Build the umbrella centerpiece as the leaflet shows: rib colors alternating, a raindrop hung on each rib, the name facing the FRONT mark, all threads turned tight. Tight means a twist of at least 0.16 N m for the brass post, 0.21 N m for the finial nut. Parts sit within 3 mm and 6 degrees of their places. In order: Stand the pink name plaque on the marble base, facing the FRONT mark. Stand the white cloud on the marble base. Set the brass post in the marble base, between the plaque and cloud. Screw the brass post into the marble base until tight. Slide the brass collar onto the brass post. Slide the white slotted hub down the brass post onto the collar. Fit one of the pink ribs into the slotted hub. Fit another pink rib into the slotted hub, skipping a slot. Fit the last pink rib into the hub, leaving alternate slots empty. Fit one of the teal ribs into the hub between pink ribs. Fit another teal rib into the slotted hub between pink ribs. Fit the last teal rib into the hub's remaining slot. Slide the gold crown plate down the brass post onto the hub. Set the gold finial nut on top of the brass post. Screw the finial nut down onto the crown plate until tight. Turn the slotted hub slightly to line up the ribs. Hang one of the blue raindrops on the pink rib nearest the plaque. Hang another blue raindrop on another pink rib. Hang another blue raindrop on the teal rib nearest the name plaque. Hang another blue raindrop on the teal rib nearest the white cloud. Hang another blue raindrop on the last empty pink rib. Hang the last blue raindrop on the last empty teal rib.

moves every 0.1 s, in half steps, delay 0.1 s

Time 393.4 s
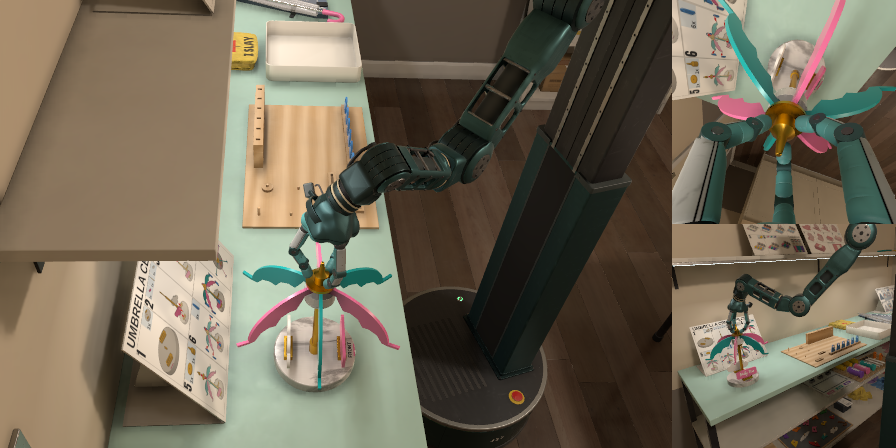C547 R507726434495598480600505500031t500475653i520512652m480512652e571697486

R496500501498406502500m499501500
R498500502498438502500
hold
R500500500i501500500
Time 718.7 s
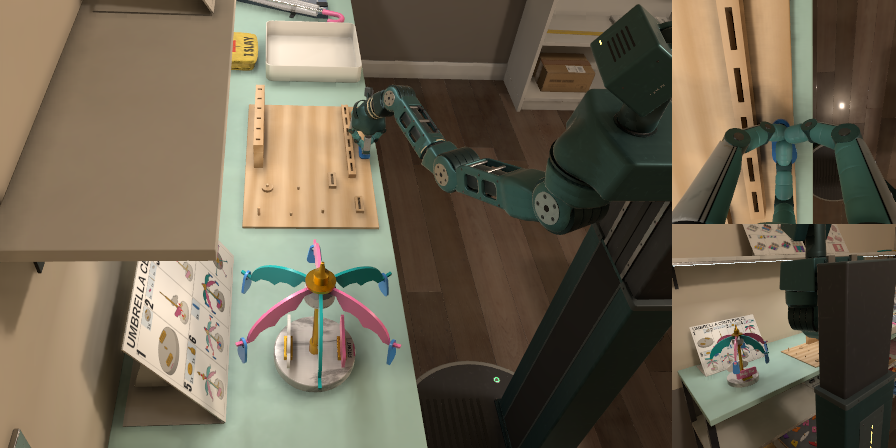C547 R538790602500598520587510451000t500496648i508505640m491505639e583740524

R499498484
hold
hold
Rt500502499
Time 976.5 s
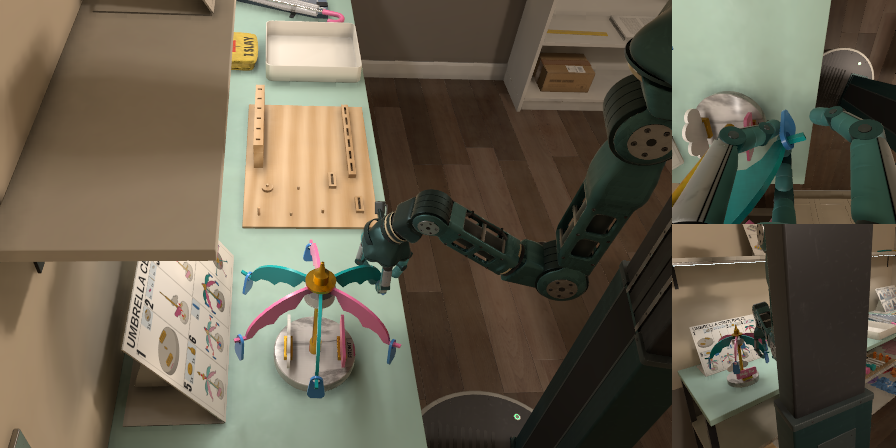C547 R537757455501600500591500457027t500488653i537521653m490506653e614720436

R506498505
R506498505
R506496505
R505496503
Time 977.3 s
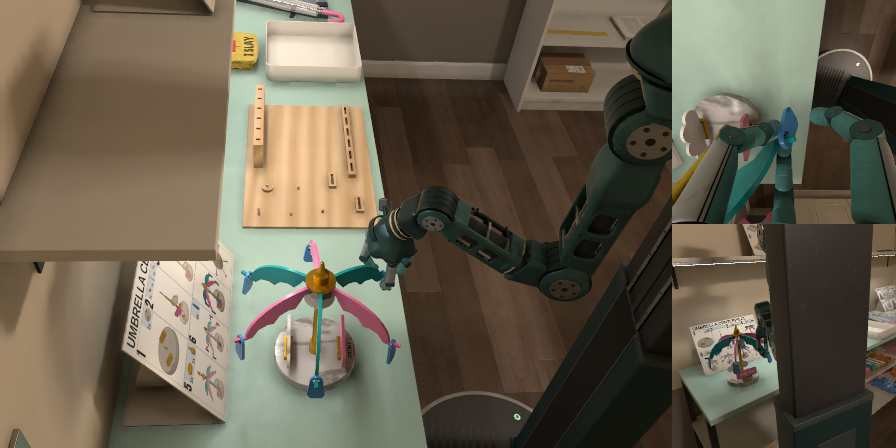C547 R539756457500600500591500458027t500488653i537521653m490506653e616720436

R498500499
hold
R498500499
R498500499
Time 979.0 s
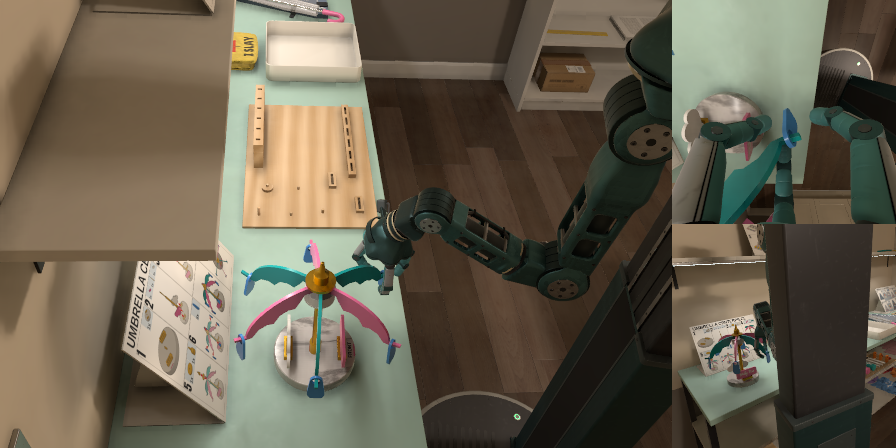C547 R538756456500600500591500457043t500474652i537521653m481511652e615720436

Rm498501500
hold
hold
R500486500
R500468500
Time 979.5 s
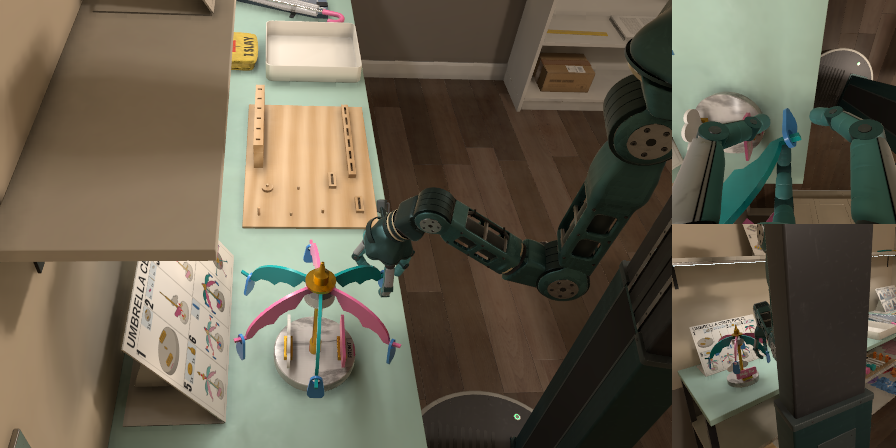C547 R538756456501600500591500457047t500473652i537521653m477513653e615720436

R500442500
R498422501501500502500
R488402503503500510500
R477392507504500520500
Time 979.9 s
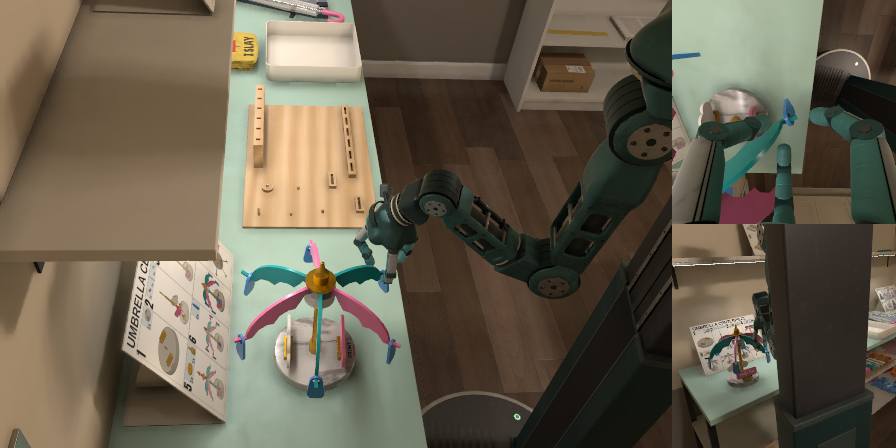C547 R538743456499600500590501457047t500473652i537521653m477514653e611720437

R455390509505502530500
R433396512506502536500
R409410510506502536500
R394426509503502532500
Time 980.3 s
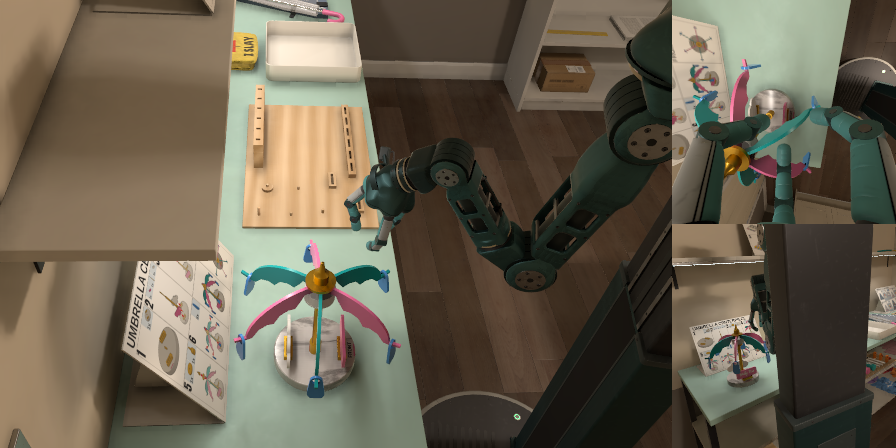C547 R527721458477597505587523457047t500473652i537521653m477514653e600718439

R382448504501504523500
R375468500498504515500
R369490495497502509500
R368506491497502503500
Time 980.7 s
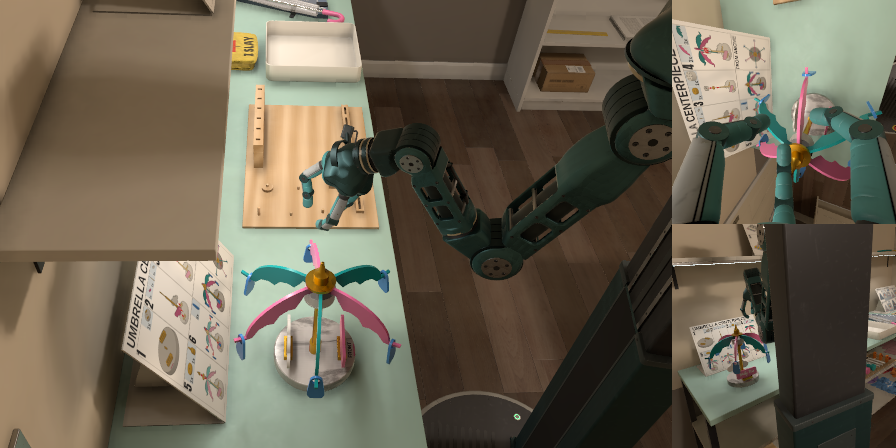C547 R502711459464593505582535455047t500473652i537521653m477514653e584713441

R370524484497502497500
R377540478497500490500
R401570475496500480500
R428596476495500470500
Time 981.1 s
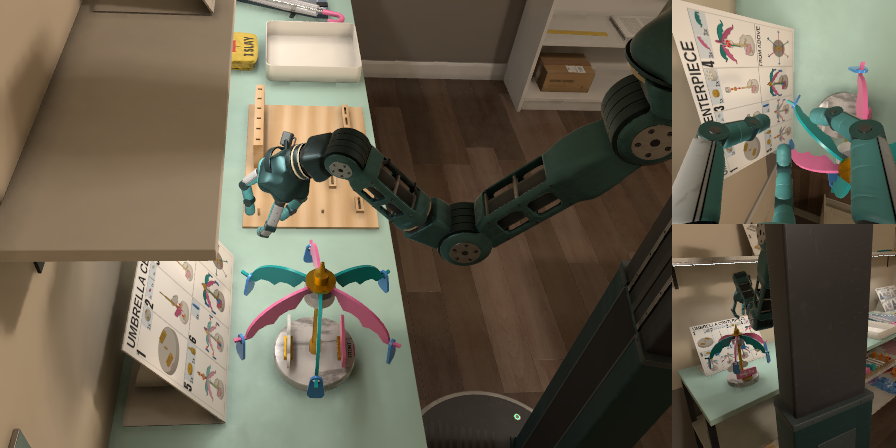C547 R476717455468595503584529454047t500473652i537521653m477514653e567704440

R470612482497500463500
R500608487497498463500
R517582493497498470500
R515550495498500480500
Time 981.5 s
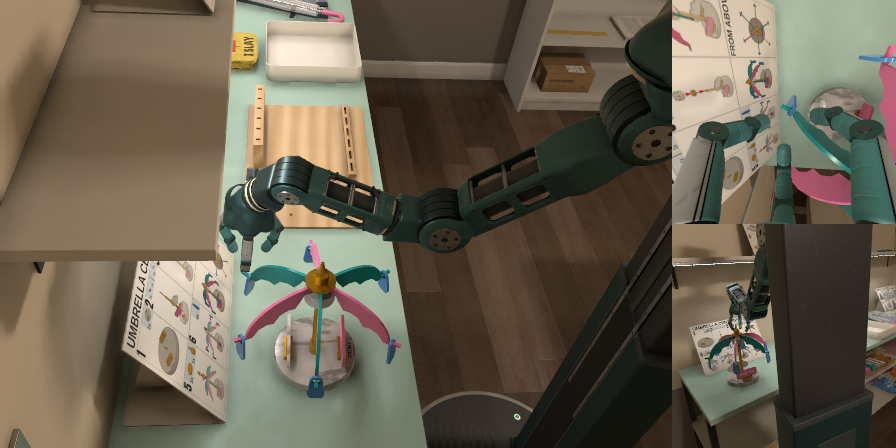C547 R471738452493600501589506454047t500473652i537521653m477514653e556695439

R510524497499500490500
hold
hold
hold
Rt500485500i488493500
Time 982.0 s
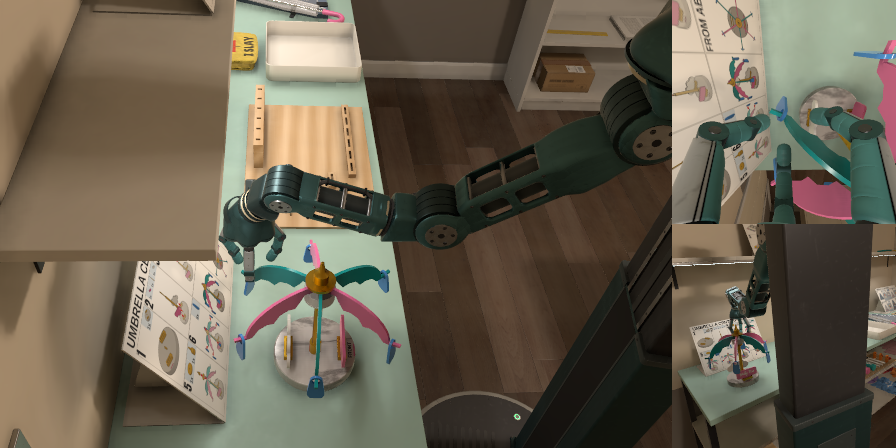C547 R473742451500600500589500454047t500473652i537521653m477514653e554692439

hold
Rt500487500i489493500
hold
hold
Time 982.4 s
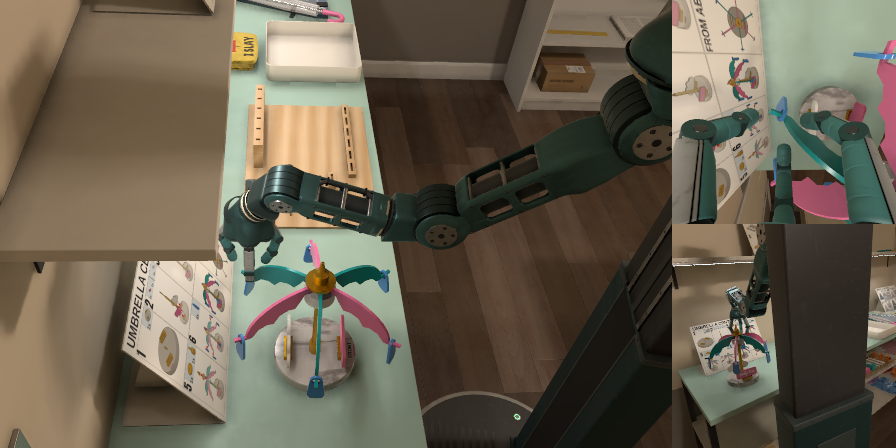C547 R473742451500600500589500454048t500458653i525515653m477514653e554692439

hold
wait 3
R502508499500502500500
R504516501500504500500
R504522501
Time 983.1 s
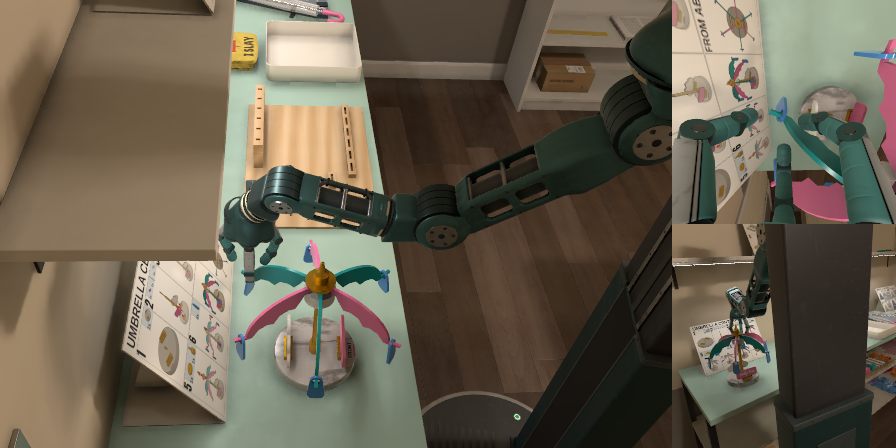C547 R473743451500600500588500453048t500458653i524514653m477514653e554693439

R502522499
R500528500
R500534500
R500538500
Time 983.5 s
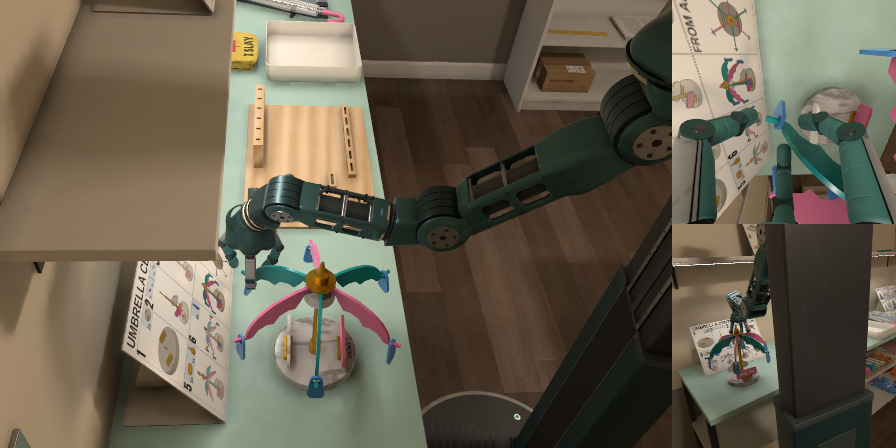C547 R474749451500600500588500453048t500458653i524514653m477514653e555693439

R500538500
R500530500
R500520500
R500510500
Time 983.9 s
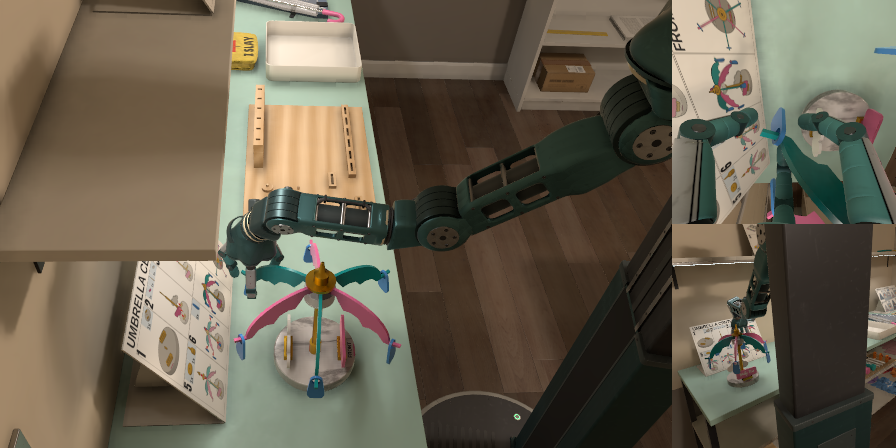C547 R474756451500600500588500453048t500458653i524514653m477514653e555693439

hold
hold
Ri492495500m509495500
Ri492495501m508496501
Ri492495501m508495501
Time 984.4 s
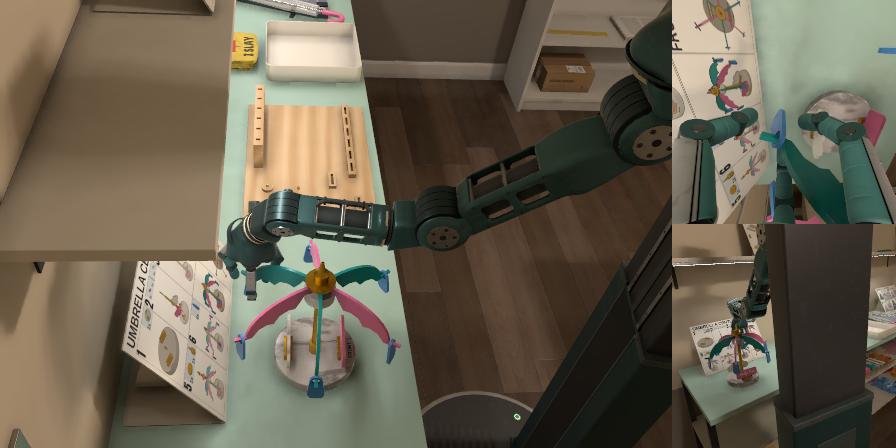C547 R474756451500600500588500453046t500458653i523513653m478513653e555693439

Ri491495499m508495499
hold
hold
hold
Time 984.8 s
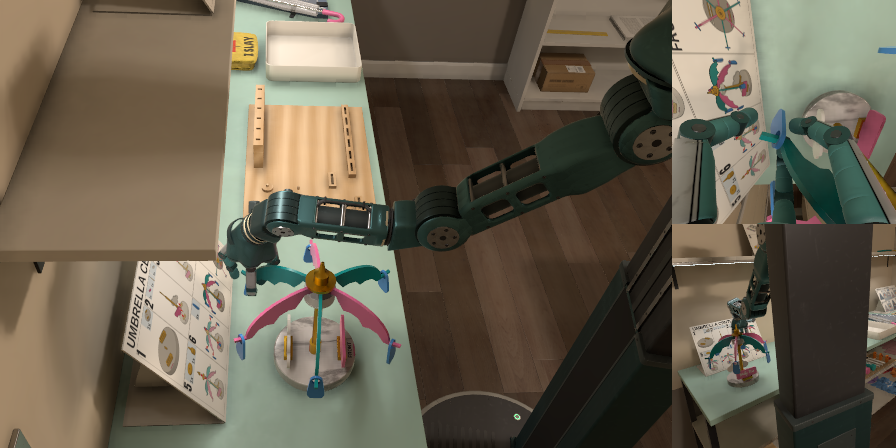C547 R474756451500600500588500453030t500458653i512507653m488507653e555693439

hold
hold
R496500501
R494500502
R494498502
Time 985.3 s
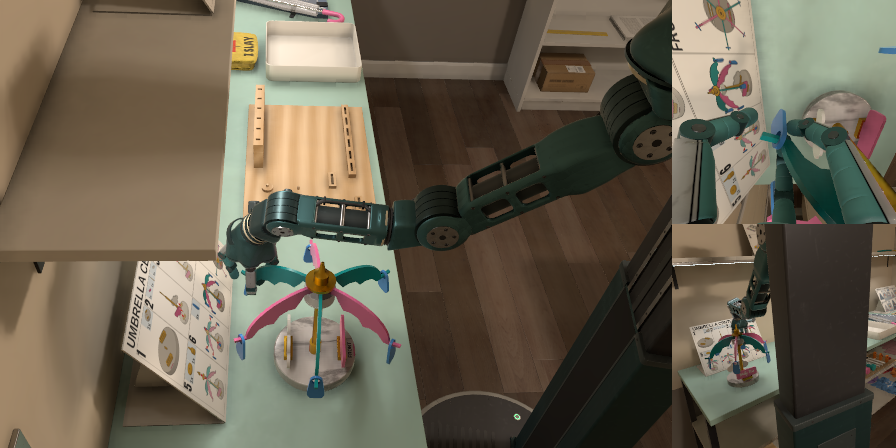C547 R473756451500600500588500453028t500458653i511506652m489506652e555693439

R497500503
hold
hold
hold
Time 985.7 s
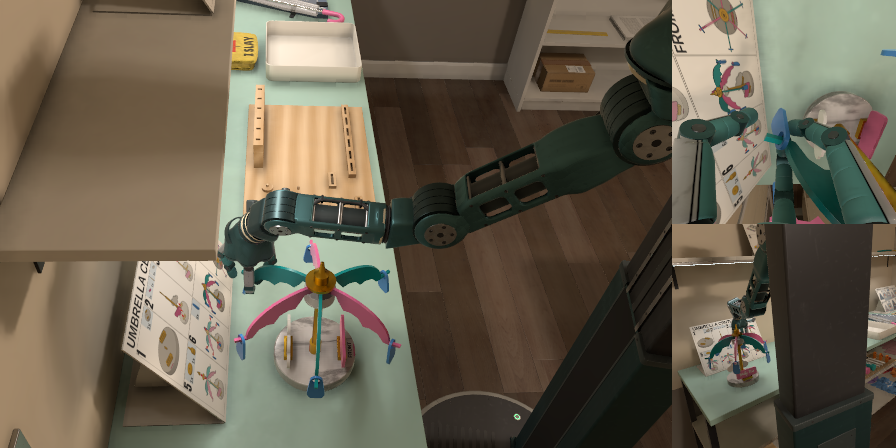C547 R473756452500600500588500452028t500458653i511506652m489506652e554692439

R498500501
R494498502
hold
R495498504
hold
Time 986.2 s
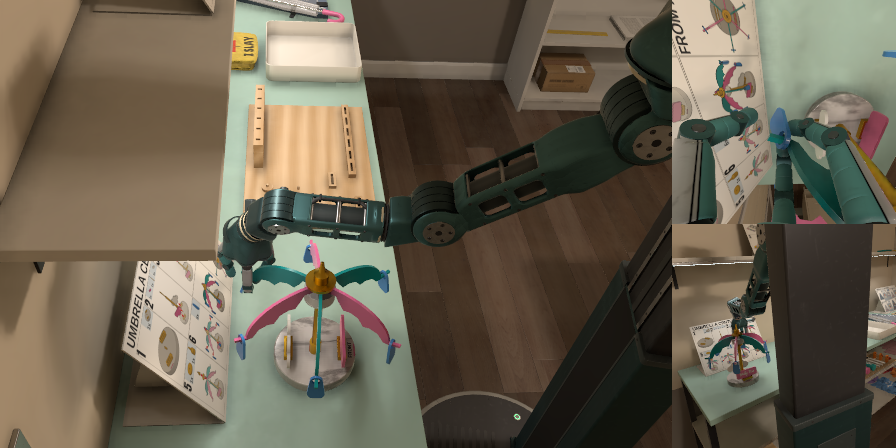C547 R472756452500600500588500453028t500458653i511506652m489506652e553691439

hold
R500500500
hold
hold
